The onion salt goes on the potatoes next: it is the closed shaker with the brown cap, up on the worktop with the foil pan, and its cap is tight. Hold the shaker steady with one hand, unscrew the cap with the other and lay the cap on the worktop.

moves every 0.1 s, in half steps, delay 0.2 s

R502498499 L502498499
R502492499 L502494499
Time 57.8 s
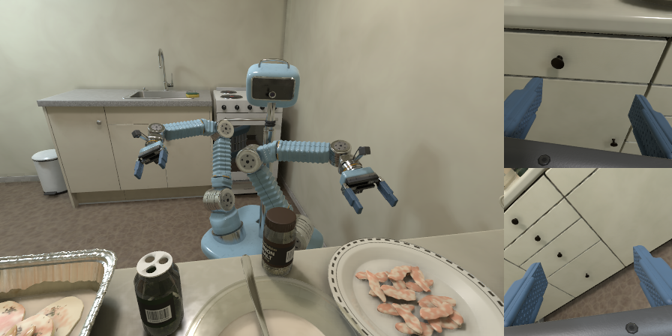C523 R411604466515533407410543500094e468593565 L592597402520532407402515484094e505593478

R502478499e500482500 L502480499e500482500
R501460502e500464500 L503462500e500464500
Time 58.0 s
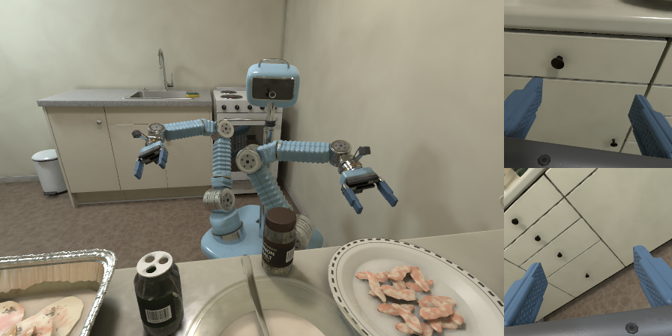C523 R411604466515533407410543500094e468593565 L592597402520532407402515484094e505593478

R503446500e500452500 L503446500e500450500
R502440499e500450497 L500442500e502450499
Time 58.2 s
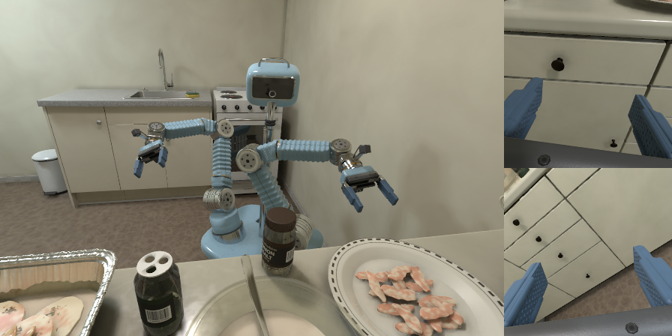C523 R411601466515533407410543500094e468589565 L592593402520532407402515484094e505590477

R502444499e499452498 L500446500e500452500
R502450499e500452500 L502452499e500454500
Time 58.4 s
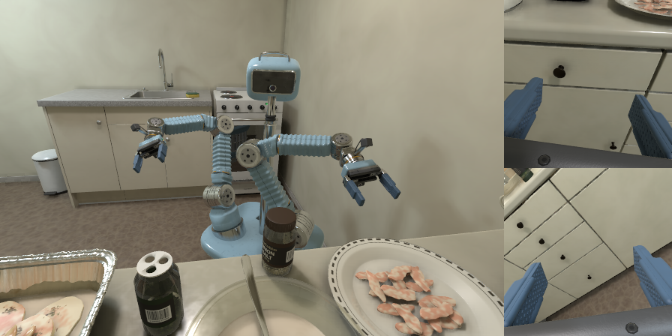C523 R411595466515533407410543500094e468585565 L592588402520532407402515484094e505585477

R503460500e500456503 L502462499e498454501
R502476499e500466503 L502478499e498466501
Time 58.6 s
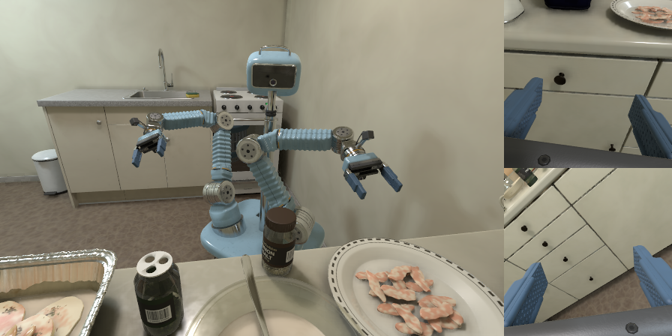C523 R411590466515533407410543500094e468580564 L592583402520532407402515484094e505581477

hold
hold
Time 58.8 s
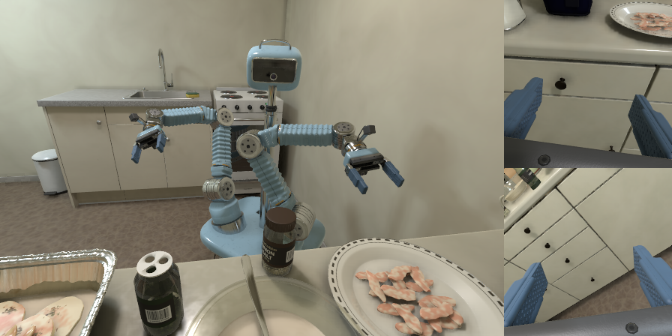C523 R411588466515533407410543500094e468576565 L592580402520532407402515484094e505577478

hold
hold
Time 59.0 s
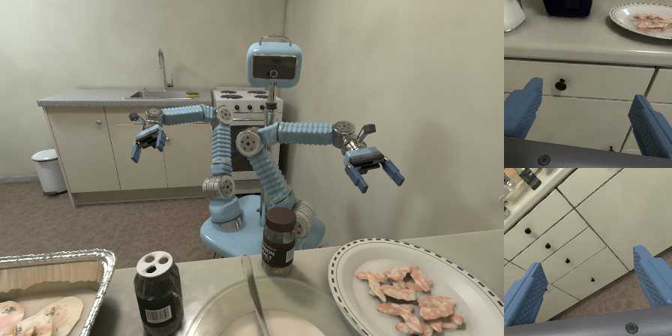C523 R411588466515533407410543500094e468576565 L592581402520532407402515484094e505576478

hold
R515492490498498501500 L493492490500504500500
R532488475495496503500 L481484479501510502500
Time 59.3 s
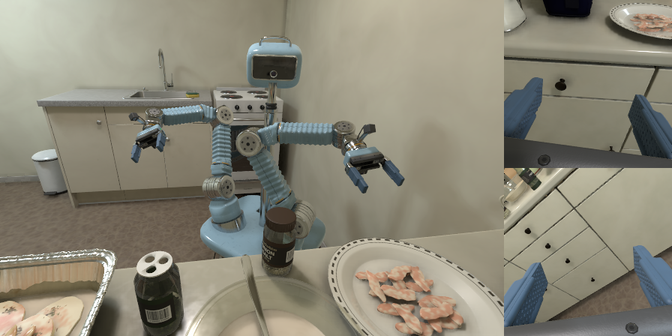C523 R411588466515533407410543500094e468576565 L592581402520532407402515484094e505577478

R554482455493494507500 L465476464503518500500
R571478440491492509500 L454468452504524502500
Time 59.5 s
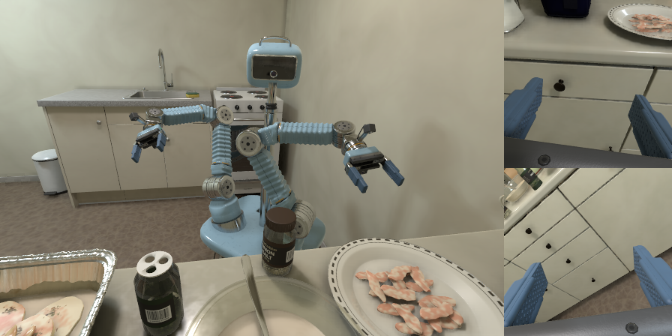C523 R414587464516532407409542499094e468576565 L590579400518532407402515486094e505576478

R583472430490490510500 L444464442504528502500
R587472426487488509500 L440464439504530502500e530482498
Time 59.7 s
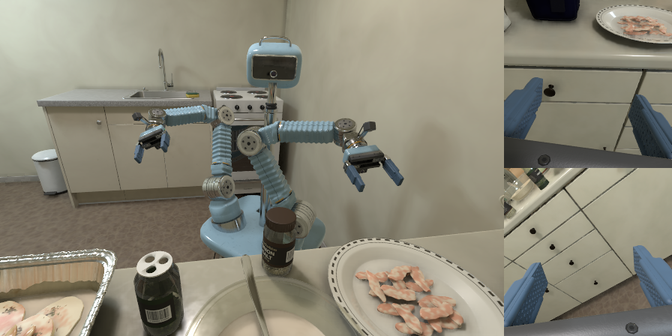C523 R420585458518530406408539495094e469576566 L585577396511534406401514494094e507575478

R590474422487488509500 L440464439504532502500e535480495
R588476421487488509500 L441466441502532503500e539478492
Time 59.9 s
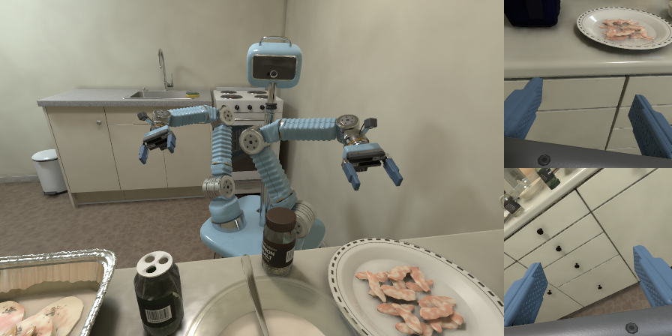C523 R428583451520527406407536490094e468576566 L580573390501535406401514504094e510574478

R588474421487490509500 L441468441502532503500e543476492
R588476421487490509500 L441468444501532502500e545476491
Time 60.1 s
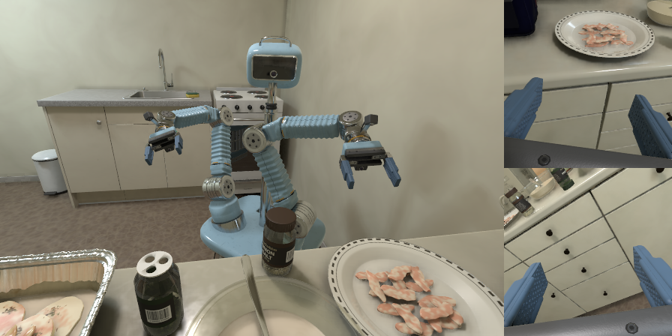C523 R436581443523524406407533485094e466576565 L574570384491537407402513514094e513572477

R589476418489490508500 L442470445504534502500e547476487
R586478417489488508500 L443472447504532502500e548476481
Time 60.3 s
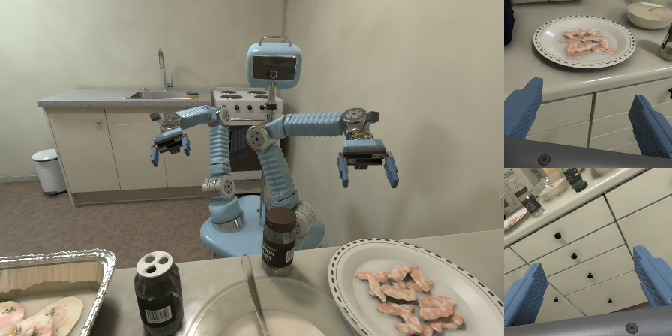C523 R445579436525521406406529481094e463575563 L568567379481537409404512525094e517569476

R585478416489488508500 L443474447504532502500e550476477
R583480417489490508500 L444474449502532503500e550478474
